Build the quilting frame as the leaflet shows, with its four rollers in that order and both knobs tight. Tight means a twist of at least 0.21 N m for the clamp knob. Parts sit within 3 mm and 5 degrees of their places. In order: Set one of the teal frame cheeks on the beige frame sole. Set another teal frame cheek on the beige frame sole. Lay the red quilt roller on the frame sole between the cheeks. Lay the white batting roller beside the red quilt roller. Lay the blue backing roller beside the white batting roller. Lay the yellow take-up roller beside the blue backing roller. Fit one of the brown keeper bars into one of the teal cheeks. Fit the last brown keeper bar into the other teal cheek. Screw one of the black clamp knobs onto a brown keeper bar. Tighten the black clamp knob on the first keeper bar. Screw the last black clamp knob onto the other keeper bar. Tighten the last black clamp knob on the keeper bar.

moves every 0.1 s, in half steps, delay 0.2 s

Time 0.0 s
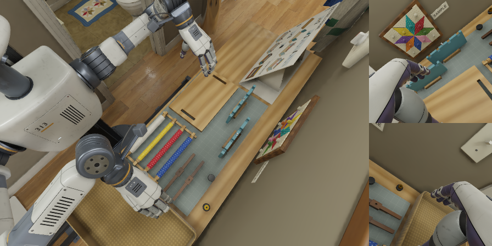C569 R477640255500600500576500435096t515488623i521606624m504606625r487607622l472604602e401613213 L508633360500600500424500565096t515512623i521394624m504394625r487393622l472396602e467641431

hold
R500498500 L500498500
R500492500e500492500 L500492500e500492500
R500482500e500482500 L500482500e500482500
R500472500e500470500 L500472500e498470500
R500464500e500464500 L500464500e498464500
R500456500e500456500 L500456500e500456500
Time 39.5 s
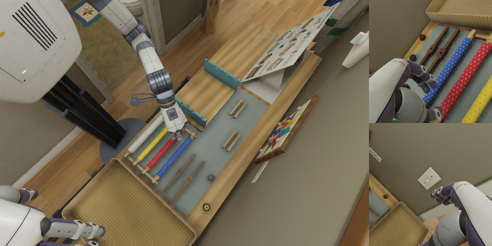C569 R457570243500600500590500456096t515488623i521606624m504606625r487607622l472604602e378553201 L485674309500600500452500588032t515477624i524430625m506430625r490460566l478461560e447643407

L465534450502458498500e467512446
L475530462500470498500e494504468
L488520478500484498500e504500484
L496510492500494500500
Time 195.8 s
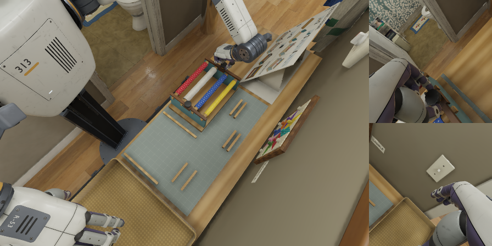C569 R457591243500600500590500456096t515488623i521606624m504606625r487607622l472604602e379575201 L542665385501600500557500418013t514471624i515432625m507455563r490457556l478458551e504572407

L500500500498518502500t501487497i502514497e498506512
L500502500498540502500t502484496i503517495e494516530
L498502500498572502500e489526552
L496504500500600500500t502483495e481534570
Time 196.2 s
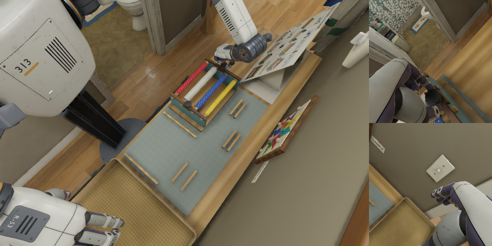C569 R457591243500600500590500456096t515488623i521606624m504606625r487607622l472604602e379575201 L542665385500600500550500413013t514471624i515432625m507455563r490457556l478458551e504573409

L496504500500614498500e471538584
L498504500500620498500e463540591
L500502500500618498500
L500504500498618500500e445518593
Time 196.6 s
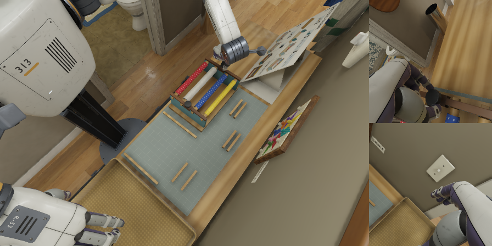C569 R457591243500600500590500456096t515488623i521606624m504606625r487607622l472604602e379576201 L542665385499600500494499400013t514472624i516433625m507455563r490457556l478458551e500578420

L500502500498618500500
L498502500500620498500
L500500498498620498500
L500500498498616498500
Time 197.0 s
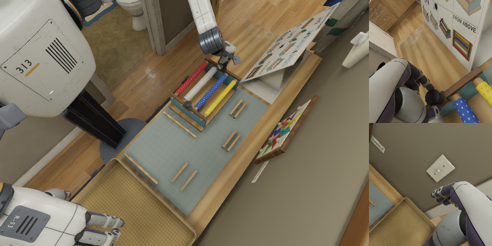C569 R457591243500600500590500456096t515488623i521606624m504606625r487607622l472604602e379576201 L541665385498600500423499436013t514472624i516433625m507455563r490457556l478458551e490583438

L500500500498604498500
L500500500498590498500
L502500498498582500500
L502500498498574500500
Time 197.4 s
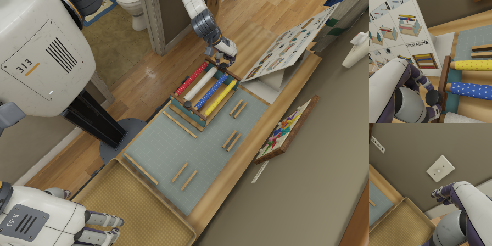C569 R457591244500600500590500456096t515488623i521606624m504606625r487607622l472604602e379576201 L541665385499600500402499518013t514472624i516433625m507455563r490457556l478458551e473587455

L502500498500568498500
L502500500500562498500
L502500500500560500500
L502500500500562500500
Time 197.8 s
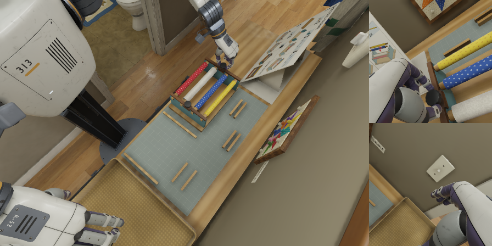C569 R457591244500600500590500456096t515488623i521606624m504606625r487607622l472604602e379576201 L541665385500600500423500563013t515472624i516434625m507455563r490457556l478458551e471587457

L502500498500564500500
L500500498498566500500
L500500498500574502500
L500500496500588500500
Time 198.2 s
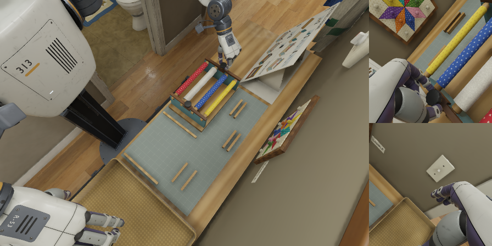C569 R457591243500600500590500456096t515488623i521606624m504606625r487607622l472604602e379576201 L542665385500600500455500590013t515472624i516434625m507455563r490457556l478458551e474587454

L500498496500602500500
L498500496498612502500
L498500496500618502500
L498500496500620502500
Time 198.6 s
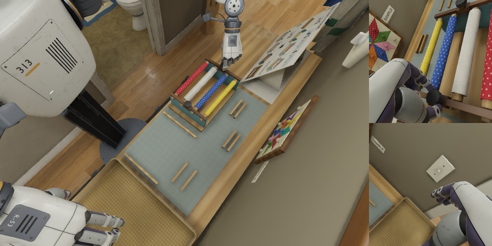C569 R457591244500600500590500456096t515488623i521606624m504606625r487607622l472604602e379576201 L542665385501600500516500599013t516472624i516433625m507455563r490457556l478458551e485588444

L498500498502620502500e565508403
L498500498502620502500
L498500498502620500500
L498500498502622500500e537496425
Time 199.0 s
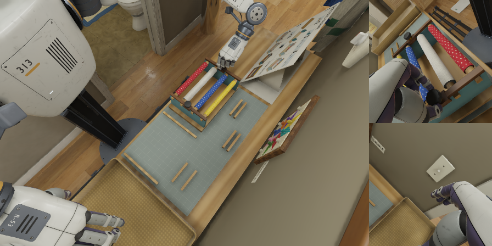C569 R457591244500600500590500456096t515488623i521606624m504606625r487607622l472604602e379576201 L542665385501600499577500564013t516472624i516433625m507455563r490457556l478458551e495590431

L498498500504616500500
L500498500504594500500
L500498500504568502500
L500498500504538502500
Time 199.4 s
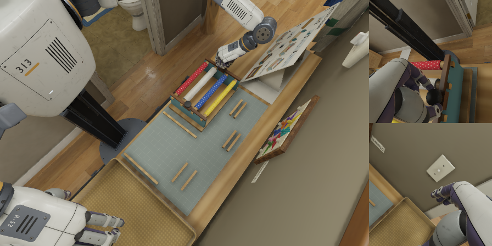C569 R457591243500600500590500456096t515488623i521606624m504606625r487607622l472604602e379576201 L541665385500600498598499479013t516472624i516433625m507455563r490457556l478458551e502589416

hold
hold
hold
Le502486496
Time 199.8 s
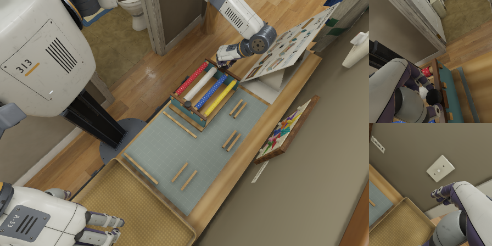C569 R457591243500600500590500456096t515488623i521606624m504606625r487607622l472604602e379576201 L541665385499600499590500457013t516471624i516433625m507455563r490457556l478458551e503589415

Le504480492
Le502476492
Lt500489497i501511497e502484492
Lt500497500i500503500
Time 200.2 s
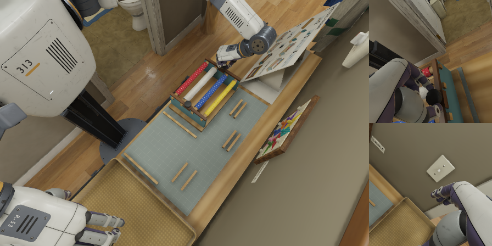C569 R457591243500600500590500456096t515488623i521606624m504606625r487607622l472604602e379576201 L541665385499600500590500457013t516471624i516433625m507455563r490457556l478458551e503587414

L500498500500494500500t500502500i500498500
L500500500500478500500t500504500i500497500
L500500500500456500500t500509500i500494500m500500501r500501501l500500501
L500500500500422500500t500509500i500492500m500501505r500502503
